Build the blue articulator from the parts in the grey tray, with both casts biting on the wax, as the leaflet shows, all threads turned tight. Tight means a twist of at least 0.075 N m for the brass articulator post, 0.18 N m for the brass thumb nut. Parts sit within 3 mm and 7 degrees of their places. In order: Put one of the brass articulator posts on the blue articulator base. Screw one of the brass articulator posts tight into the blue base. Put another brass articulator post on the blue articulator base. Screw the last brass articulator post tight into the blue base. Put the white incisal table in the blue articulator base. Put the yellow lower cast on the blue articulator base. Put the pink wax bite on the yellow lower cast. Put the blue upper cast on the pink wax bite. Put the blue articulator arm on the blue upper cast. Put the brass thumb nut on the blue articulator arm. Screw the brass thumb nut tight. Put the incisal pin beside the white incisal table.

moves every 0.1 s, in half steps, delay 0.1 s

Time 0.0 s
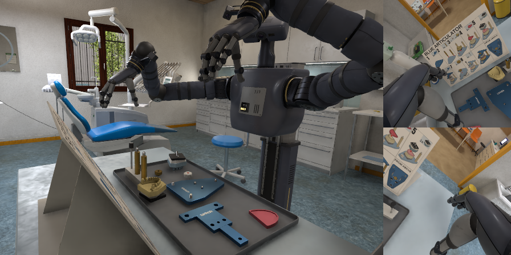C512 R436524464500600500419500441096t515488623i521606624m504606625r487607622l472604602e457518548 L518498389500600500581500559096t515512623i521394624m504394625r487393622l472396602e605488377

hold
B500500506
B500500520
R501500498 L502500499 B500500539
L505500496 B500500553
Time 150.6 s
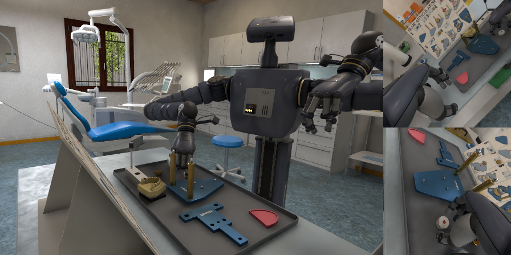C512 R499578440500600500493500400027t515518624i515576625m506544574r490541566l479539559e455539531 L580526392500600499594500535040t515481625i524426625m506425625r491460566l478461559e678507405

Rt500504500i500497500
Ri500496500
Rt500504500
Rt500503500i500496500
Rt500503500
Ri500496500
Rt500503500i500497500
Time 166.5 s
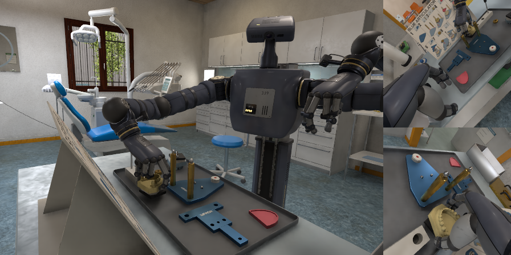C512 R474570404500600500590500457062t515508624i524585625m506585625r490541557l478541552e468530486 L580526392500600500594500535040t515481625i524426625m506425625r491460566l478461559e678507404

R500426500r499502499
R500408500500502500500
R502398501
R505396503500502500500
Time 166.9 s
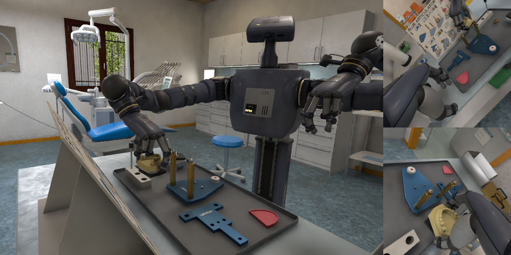C512 R474550404500600500590500456062t515508624i523585625m506585625r490543556l478542551e467520485 L580526392500600500594500535040t515481625i524426625m506425625r491460566l478461559e678507404

R512402505500504500500e496448499
R528420510500506500500
R547442517500506500500
R572466524499508498500
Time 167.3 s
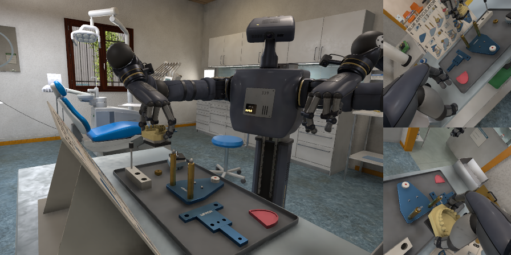C512 R480533406500600500588500453062t515508624i523585625m506585625r490543556l478542551e465513487 L580526392500600500594500535040t515481625i524426625m506425625r491460566l478461559e678507404

R590484529499510498500
R595502532500510500500
R588514530502508499500
R570536523501506498500e493524517
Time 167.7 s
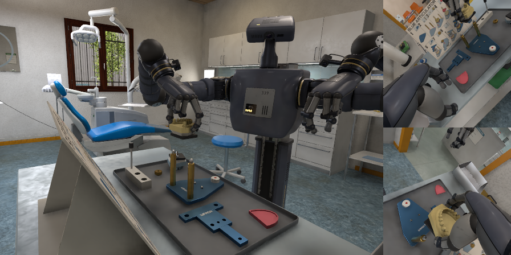C512 R500533412500600500585500447062t515508624i523585625m506585625r490543556l478542551e462518491 L580526393500600500594500535040t515481625i524426625m506425625r491460566l478461559e678507404

R548558515499506498500
R525582507
R507596504499504498500
R501594502
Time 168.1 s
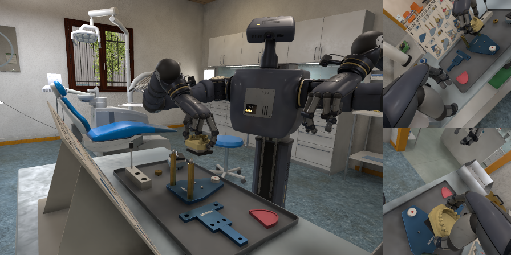C512 R506547414500600500583500445062t515508624i523585625m506585625r490543556l478542551e461524495 L580526392500600500594500535040t515481625i524426625m506425625r491460566l478461559e678507404

R500582500
R500558500500500500500
R500534500
R500514500
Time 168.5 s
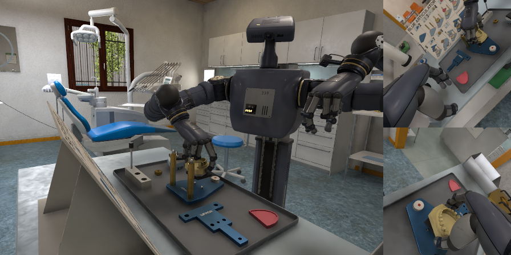C512 R506563414501600500583499444062t515508624i523585625m506585625r490543556l478542551e462535498 L580526392500600499594500535040t515481625i524426625m506425625r491460566l478461559e678507404

hold
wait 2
R501500502501502502500
R501504502
R501508502
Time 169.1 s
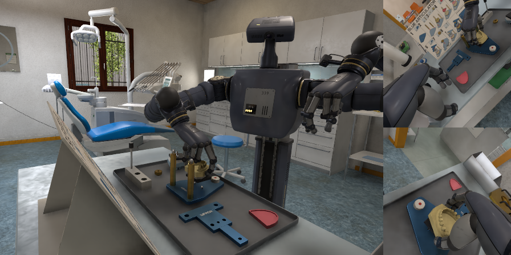C512 R506564414500600500582500443062t515508624i523585625m506585625r490543556l478542551e462535499 L580526392500600499594500535040t515481625i524426625m506425625r491460566l478461559e678507404

R501510502
R501514502500498500500
R500516500
R500516500
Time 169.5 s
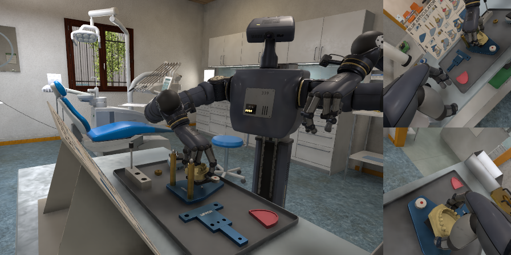C512 R507567415500600500583500444062t515508624i523585625m506585625r490543556l478542551e463537499 L580526392500600499594500535040t515481625i524426625m506425625r491460566l478461559e678507404

R500514500
R500512500
R500510500
R501506502
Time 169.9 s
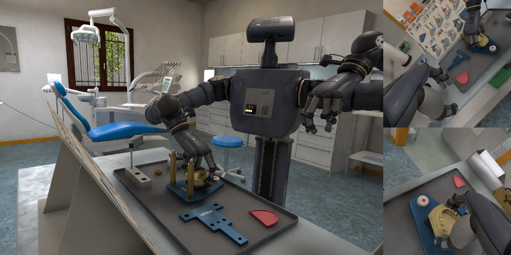C512 R506570414500600500583500443062t515508624i523585625m506585625r490543556l478542551e463538499 L580526392500600499594500535040t515481625i524426625m506425625r491460566l478461559e678507404

R501502502
hold
R500502500
hold
hold
R500498500
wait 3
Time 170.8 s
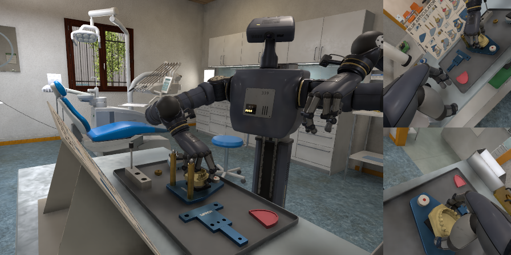C512 R507571415500600500583500443064t515506624i524586625m506586625r490543556l478542551e463538499 L580526392500600499594500535040t515481625i524426625m506425625r491460566l478461559e678507404

R500500500t500514499i500493500m500493499
Rt500502500i500499500m500499500
Rt500499500i500501500m500501500
Rt500498500i500503500m500503500
Rt500497500i500504500m500504500
Rt500495500i500506500m500506500r500499501l500499501
Rt500494500i500506500m500506500r500499502
Rt500496500r500498506l501498505
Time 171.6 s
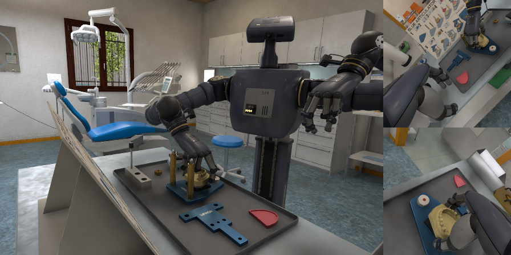C512 R507571415500600500583500444074t515502624i524591625m506591625r490543556l478541551e463538499 L580526392500600499594500535040t515481625i524426625m506425625r491460566l478461559e678507404

Rr500499504l501499504
Rr500499507
Rl501499503 L498502499t500507499i500493500m500494500
R500496500r500499504 L493512496502500499500t500515499i500484500m500485500
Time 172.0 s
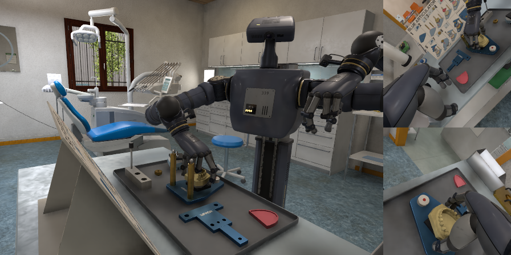C512 R507571415500600500583500444080t515499624i524594625m506594625r490541564l479539556e463538499 L580527392500600499594500535042t515482625i524425625m506424625r491460566l478461559e677507404

R501490502r500500502l501499503 L483524493502498499500t500514500
R499480502r500500501l500500502 L469542488i500491500
R496466507500504500500 L458558485500498500500
R492450515500508500500 L449572482
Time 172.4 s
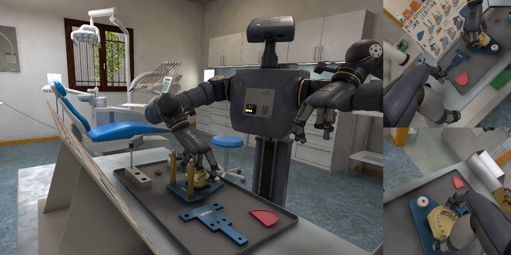C512 R506566415500600500582500443080t515499624i524594625m506594625r490541566l479539559e462537500 L574535390500600501593499536070t515496624i524410625m506411625r491460566l478461559e674508401

R487436525500512500500 L444578479500498500500
R481424535500518500500 L443582477500496500500
R477416542499524498500 L441582478
R476412547501526498500 L441582478498498501500
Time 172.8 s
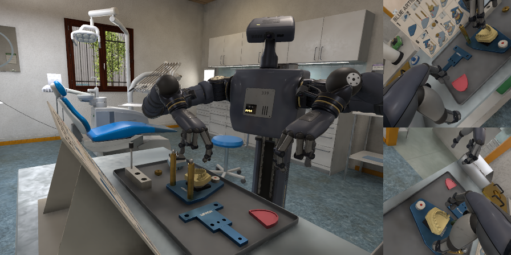C512 R502550422500600499573499432080t515499624i524594625m506594625r490541566l479539559e457530506 L561553385501600501592499538071t515496625i524410625m506410625r491460566l478461559e663512393

R475412547502526499500 L444578479e452522473
R473418550501526502500e478452544 L452570481498498501500
R472428554500528500500e479454554 L461554482499496502500
R467442564502532499500e482464564 L474536489
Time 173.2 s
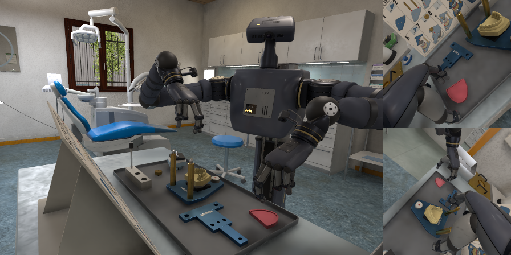C512 R497534432500600499560500420080t515499624i524594625m506594625r490541566l479539559e453523513 L552567381501600501592499539071t515496625i524410625m506410625r491460566l478461559e655516389

R462460574502536499500 L484520496
R456480584500538500500 L493508498
R454494589500540500500
R452498592502542499500
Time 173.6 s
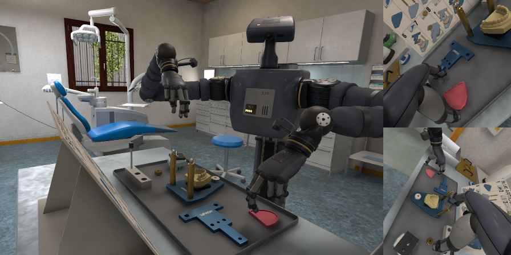C512 R488527448500600499536499407080t515499624i524594625m506594625r490541566l479539559e450517531 L548571380500600501592500540071t515496625i524410625m506410625r491460566l478461559e651519388

R452498592502542499500
R452500592502542499500
R455500587500540500500
R460500577500536500500
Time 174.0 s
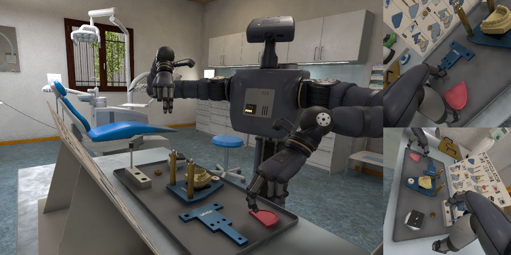C512 R477527471500600499501499400080t515499624i524594625m506594625r490541566l479539559e455513564 L548571380500600501592500540071t515496625i524410625m506410625r491460566l478461559e652519388

R468500562502528499500
R477500540502518499500 L500500500
R488500522502510499500
R495500510500506500500
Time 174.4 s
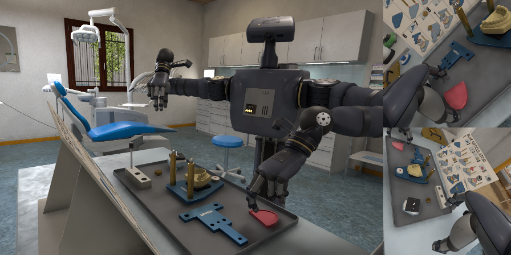C512 R472527481500600500485500401080t515499624i524594625m506594625r490541566l479539559e462509578 L549571380500600500592500540071t515496625i524410625m506410625r491460566l478461559e652519388

hold
hold
hold
L500504500
L500508500
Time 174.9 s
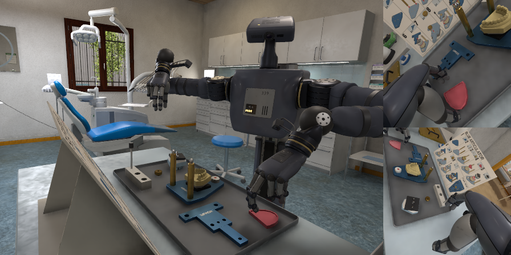C512 R471527481500600499484500401080t515499624i524594625m506594625r490541566l479539559e462509578 L548571380500600500592500540071t515496625i524410625m506410625r491460566l478461559e651519388

L501514502
L501518502
L500522500498502499500
L500524500
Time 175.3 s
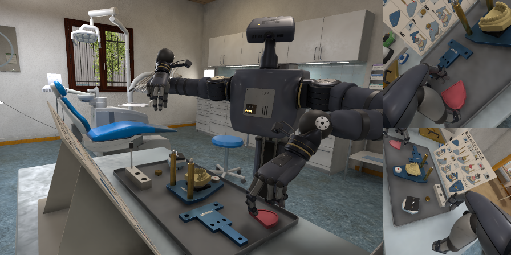C512 R471527481500600500484500401080t515499624i524594625m506594625r490541566l479539559e462509578 L549574380500600501592500540071t515496625i524410625m506410625r491460566l478461559e651520388

L500522500500500500500
L500516500
L500510500
R500500500
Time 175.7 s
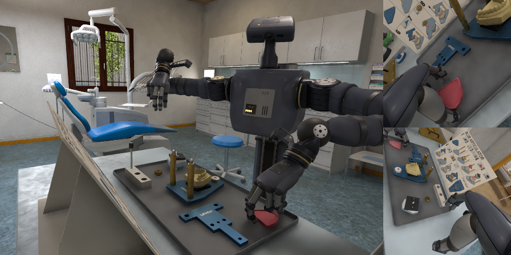C512 R471527481500600500484500401080t515499624i524594625m506594625r490541566l479539559e462509578 L548578380501600500592500539071t515496625i524410625m506410625r491460566l478461559e651521388

L502504499
Lt500496500i500505500m500504500
Lt500495500i500506500m500505501
Li500506500
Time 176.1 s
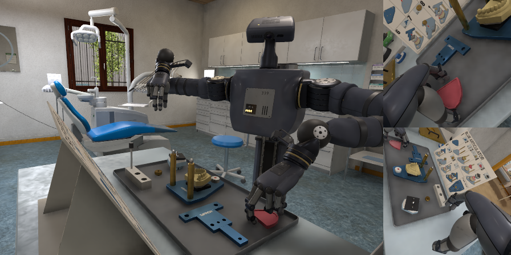C512 R471527481500600499484499401080t515499624i524594625m506594625r490541566l479539559e462509578 L548579380500600500592500539070t515496624i524411625m506411625r491460566l478461559e651522388

Lt500495500i500506500m500505500
L502504501t500496500i500505500m500505500
Lt500496500i500505500
Lt500496500i500505500m500505500
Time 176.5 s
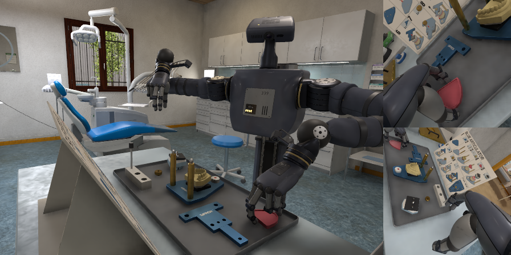C512 R471527481500600499484500401080t515499624i524594625m506594625r490541566l479539559e462509578 L548579380500600499592500539059t515490624i524419625m506414625r491460566l478461559e651522388

Lt500501500i500500501
Li500499500
Lm500505500
Lm500505500
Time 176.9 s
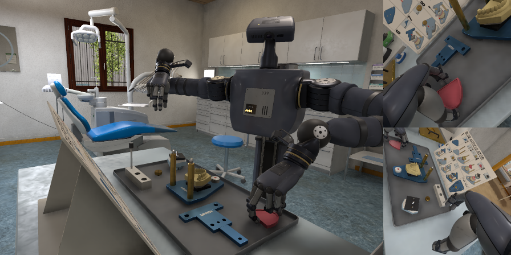C512 R471527481500600499484500401080t515499624i524594625m506594625r490541566l479539559e462509578 L548578380500600500592500539057t515491624i524420625m506418625r491460566l478461559e651521388

hold
Lm500505500
Lm500505500
Lm500505500
Lm500505500
Lt500498500i500501500m500501500
Lt501494500i500503500m500503499r500500499l501500499
Lt501490500i500505500m500504499r500500497l501500497
Lm500505499
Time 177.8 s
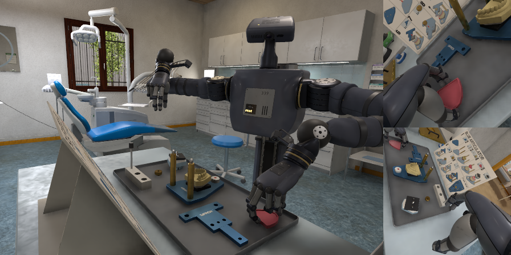C512 R471527481500600499484500401080t515499624i524594625m506594625r490541566l479539559e462509578 L548578380500600499592500539055t515491624i524420625m507420625r491460566l478461559e651522388

Lm500505499r499500497
Lt500491499i499505499m500506499r499500497l500500498
Ll501499498
Lr500500497l501499498
L500502500i500504500r500499497l500499498
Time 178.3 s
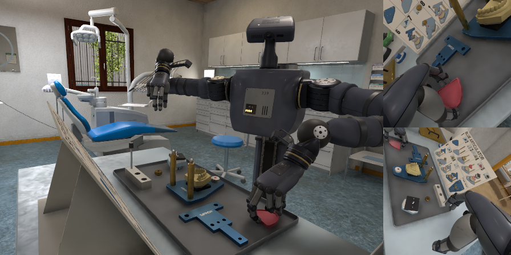C512 R471527481500600499484500401080t515499624i524594625m506594625r490541566l479539559e462509578 L548579380500600500592500539053t515490624i523421625m507421625r490460561l479460555e651522388

L500500500
L500496500r500499497l500500498
L500490500
L500480500r500499498l500499498
